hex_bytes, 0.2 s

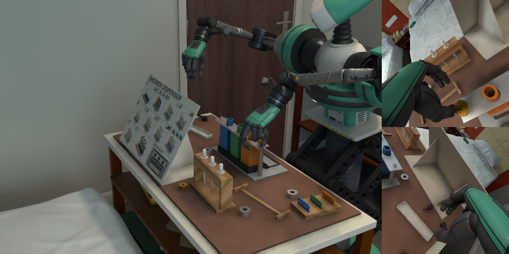R 17 571 1826, 0 100 0, -54 0 -84, 37, tips 15 21 124, 24 73 125, 6 73 125, -10 40 67, -21 39 60. L 198 656 1371, 0 100 0, 89 0 46, 43, tips 13 -16 124, 24 -74 125, 6 -74 125, -10 -40 66, -22 -39 59. Base. Camera 1627, 0 40 92, 100 1 0

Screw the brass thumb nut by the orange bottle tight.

8008008008008008009E28008008008008008008008008008008008008008008008C57BE8068008008009B87FF7F47FF800800800800800800800800800800800800800800800
